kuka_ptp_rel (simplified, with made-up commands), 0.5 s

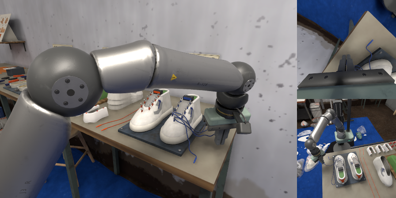R joints 34 27 5 75 12 68 -73, 583 -269 55, 27 11 -96, -62 78 -8, 3. Torso joints 282. Base. Camera 69 -349 374, 77 52 -36, 56 -83 0

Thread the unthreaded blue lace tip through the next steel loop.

PTP_REL {A1 -3.77, A2 -6.34, A3 -3.72, A4 15.17, A5 0.85, A6 -10.53, A7 19.79}
GRIP(12.8)
